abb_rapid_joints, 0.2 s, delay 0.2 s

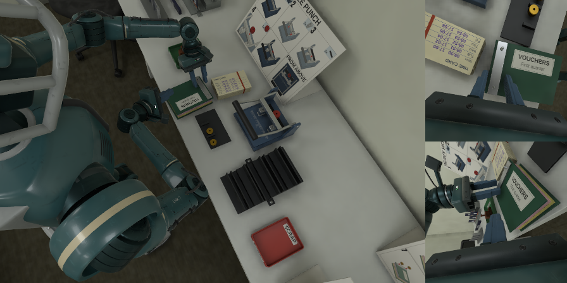R joints 33 2 -88 93 146 80 -32, 421 119 894, 91 18 -38, -26 -49 -83, 0. L joints 62 21 -73 56 89 -74 104, 552 99 857, -10 -40 -91, -97 23 0, 34. Torso joints 464. Base. Camera 132 -342 1745, 30 24 -93, 72 -69 5
T_ROB_R: MoveAbsJ [32.8,1.8,-88.2,93.4,146.2,80.1,-32.2], vmax, fine, tool0;
T_ROB_R: g_MoveTo 0.0;
T_ROB_L: MoveAbsJ [61.9,21.4,-72.6,55.7,88.8,-73.6,103.6], vmax, fine, tool0;
T_ROB_L: g_MoveTo 33.7;
Set_torso [464.1];
Set_base [0.0,0.0,0.0];

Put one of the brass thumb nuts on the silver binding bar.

T_ROB_R: g_MoveTo 0.2;
T_ROB_L: MoveAbsJ [64.1,22.8,-75.1,66.8,88.5,-73.5,114.4], vmax, fine, tool0;
Set_base [0.0,0.1,0.0];
